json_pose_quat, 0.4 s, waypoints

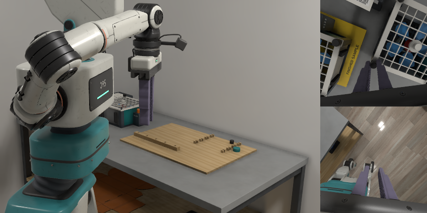R 329 -174 1189, 0 0 -100, 0 -100 0, 26. L -164 780 955, 0 1 -100, 100 -3 0, 17. Base. Camera 589 -1196 1521, -21 94 -27, 98 22 2
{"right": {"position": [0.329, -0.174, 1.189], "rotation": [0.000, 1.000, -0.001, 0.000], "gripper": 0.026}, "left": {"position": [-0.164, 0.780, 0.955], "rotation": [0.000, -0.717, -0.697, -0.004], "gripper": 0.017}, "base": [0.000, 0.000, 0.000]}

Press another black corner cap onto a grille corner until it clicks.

{"left": {"position": [-0.164, 0.780, 0.956], "gripper": 0.027}}
